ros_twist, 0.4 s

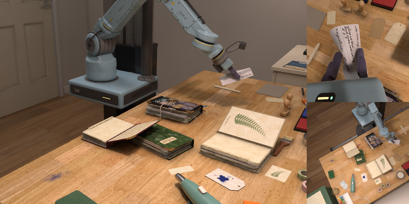R 17 658 155, -40 59 -71, 83 56 0, 39. Base. Camera 1255 1036 517, -80 -49 -36, -53 85 2

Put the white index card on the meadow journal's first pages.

twist: {linear: {x: 0.000, y: 0.000, z: 0.000}, angular: {x: 0.00, y: 0.00, z: 0.00}}
gripper: {position: 0.039}
cmd_vel: {linear: {x: 0.012, y: 0.000}, angular: {z: 0.000}}
